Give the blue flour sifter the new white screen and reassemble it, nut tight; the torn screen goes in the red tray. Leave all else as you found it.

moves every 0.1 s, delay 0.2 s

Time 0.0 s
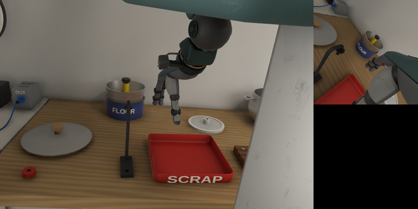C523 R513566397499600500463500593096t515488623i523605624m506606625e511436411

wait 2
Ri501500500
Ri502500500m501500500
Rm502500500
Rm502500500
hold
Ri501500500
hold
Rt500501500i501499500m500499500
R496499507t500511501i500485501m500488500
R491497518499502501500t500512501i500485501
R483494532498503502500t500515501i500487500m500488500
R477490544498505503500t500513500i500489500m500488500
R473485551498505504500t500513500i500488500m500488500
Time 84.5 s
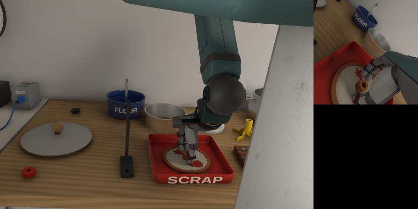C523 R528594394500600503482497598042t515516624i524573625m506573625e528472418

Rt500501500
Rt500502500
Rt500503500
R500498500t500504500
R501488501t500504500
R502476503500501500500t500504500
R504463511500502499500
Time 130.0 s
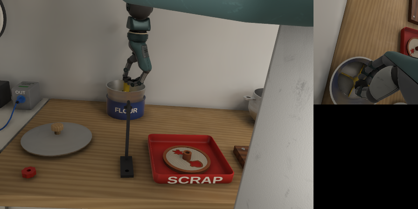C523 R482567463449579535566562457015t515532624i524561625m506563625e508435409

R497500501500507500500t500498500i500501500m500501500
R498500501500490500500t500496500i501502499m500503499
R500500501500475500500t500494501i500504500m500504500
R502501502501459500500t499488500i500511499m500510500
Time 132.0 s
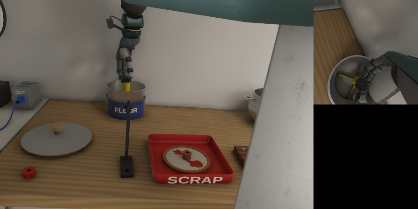C523 R480567465529586458454551572037t515521624i524573625m506573625e507444411

R497501494500440494500
R498501494499440495500
R500500494499440495500
R501500494499440496500t500504500i500498500m500498500
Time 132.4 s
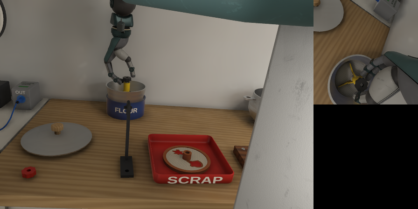C523 R479567464557582497419556515037t515521624i524573625m506573625e503446409

R503500494499439497500t500499500i500501500m500501500
R504500495498439497500t500504500i500498500m500498500
R506500496498439497500t500504500i500496500m500496500
R507500497499440498500
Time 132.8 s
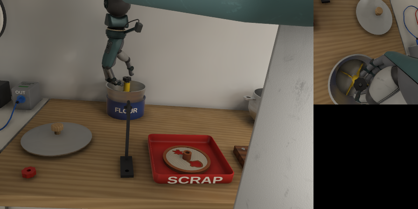C523 R478567463544579542439561450034t515523624i524572625m506572625e500443408

R508500499499442499500t500504500i500496500m500496500
R507499501500452499500t500504500i500496500m500496500
R506500501500464500500i500496500m500496500
R503500501500480500500t500504500i500496500m500496500
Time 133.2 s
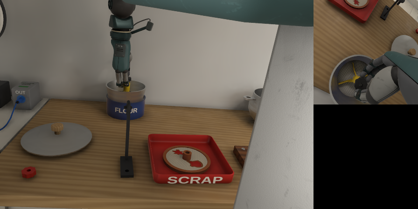C523 R479567463501580561499561420027t515527624i524568625m506568625e502438407

Rt500499500i500496500m500495500
Rt500501500i500499500m500499500
R500500501t500505499i500498499m500498499
Rt500510498i499497499m500497498
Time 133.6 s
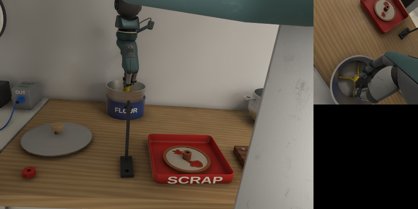C523 R480567463480580557526560425021t516529625i524565626m506565626e504437408

R500500500500508500500t500512497i499495499m500495498
R499500498500520500500t500510497i499495499
R497500497500537500500t501510497i499493498m500493497
R494500497500550500500m500493497
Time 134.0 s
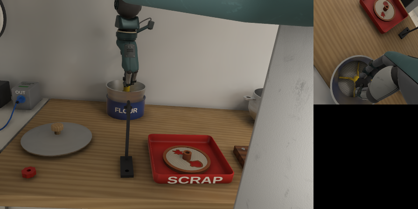C523 R480567463483580558523561424018t515531624i524564625m506565625e504437408

R493500499500558501500
R493500501501560501500
R494500503501561502500
R495500504501561503500
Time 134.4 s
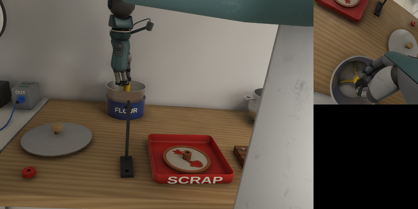C523 R480567462520579557473561425016t514532624i524563625m506564625e501439407

R496500505501561504500
R497500506501560504500t504508498
R499500507501560505500
R501499507501561505500
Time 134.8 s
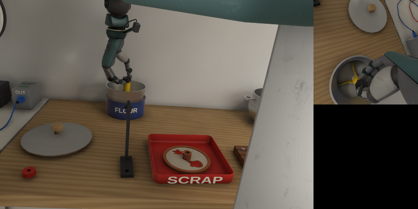C523 R479567463554580525424560473016t513532623i524563625m507564625e501444408

R503500507501561506500
R505500506501561506500
R506500505500560506500
R507500504499560506500
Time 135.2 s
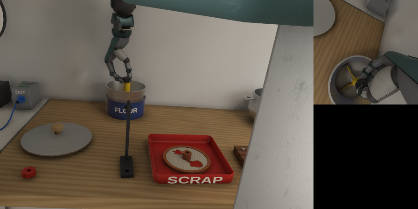C523 R479567464550584478427554541016t514532623i524563625m507564625e504446410

R508501503499561506500
R509501502498561506500t504505499i499494498
R509501500497560506500t503502500i499496499m499494498
R509502498497560505500
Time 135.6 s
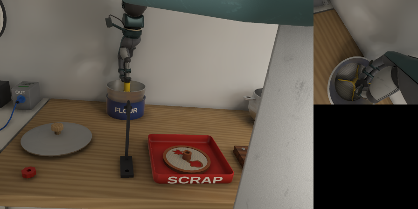C523 R479567465511586450479551583017t515533623i524564625m507565625e509444412

R508501497496560505500
R508501495496560504500
R506501494495561503500t502504499m500497499
R504501494495561502500
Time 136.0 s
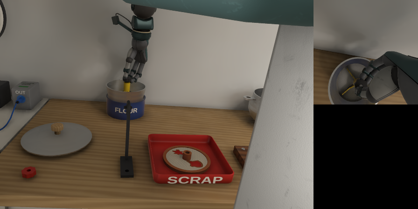C523 R481567465463583458544556570017t516531624i524564625m506563625e512440412

R503501493495560502500t501505499
R501500492496560501500t501506499i500496499m500496499
R498500493496560501500t501508498i500496499m500496498
R496500493497561500500t501508498i499495499m500495498
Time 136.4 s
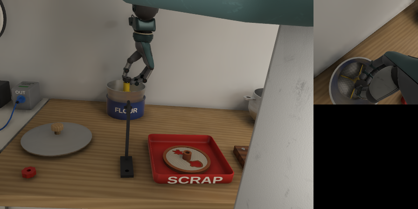C523 R482567464439579497578561511017t516531624i523563625m506563625e511437411

R495500495498552500500t502509498i499494499m500494498
R494500497498540500500t502508498
R495500499499525500500t501503499i500498499m500497499
Rt500499500i500500499m500500499
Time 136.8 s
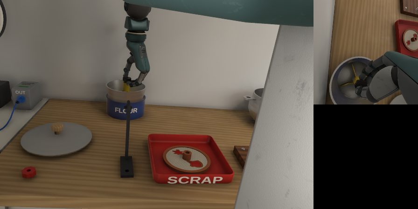C523 R481567463454579540560561449015t516533624i524563625m506563625e507435409

R498501502500495500500t499497500i500503500m500503500
R499501502500480500500t500495500i500504500m500504500
R501501502501463500500t499489500i500509500m500509500
R504501503502450500500t499488501
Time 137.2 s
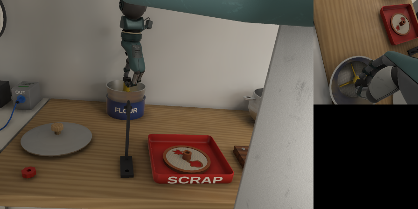C523 R481567463463579548549561438018t516532624i524565625m506565625e506436408

R505500504503442500500i500505500m500505500
R503499505503440499500t500497500
R501499507504439499500
R499500507505440498500t500501500
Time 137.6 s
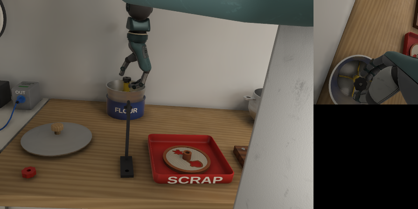C523 R481568463441579518576562481038t515520624i524573625m506573625e509435410

R498500506505439498500
R497499506505439497500
R496499505505440496500
R494499503505440496500
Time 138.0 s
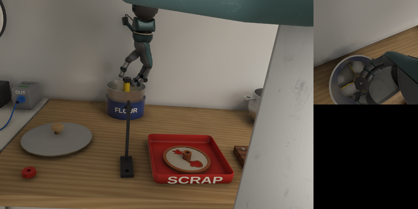C523 R481568463448581472565559548038t515520624i524573625m506573625e512438412

R493499502505440495500
R492500501504440495500
R493500500503440494500
R492500499502439494500
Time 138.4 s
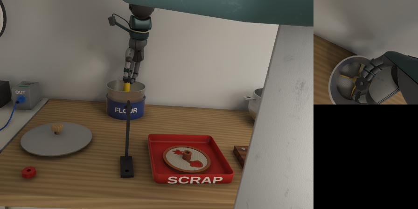C523 R481567464489585449508552585038t515520624i524573625m506573625e510441412

R493500497502439494500
R494500496501440494500
R495500495500440494500
R497501494500440494500
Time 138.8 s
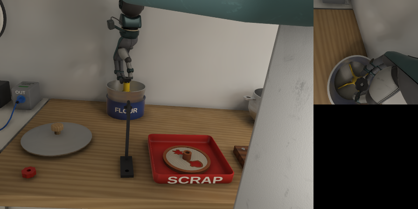C523 R479568465536586463444552565038t515520624i524573625m506573625e506445411

R498501494499440495500
R499500494499440495500t500502500i500498500m500498500
R501500493499440496500t500504500i499498500
R502500494499440496500t500501500m500499500
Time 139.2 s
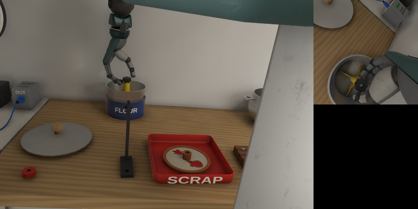C523 R479568464558582506418557503038t515520624i524573625m506573625e502446409

R504500495498440497500
R505500495498439497500t500502500i500498500m500498500
R507500496499439498500t500505500i500495500m500495500
R508500498499440499500
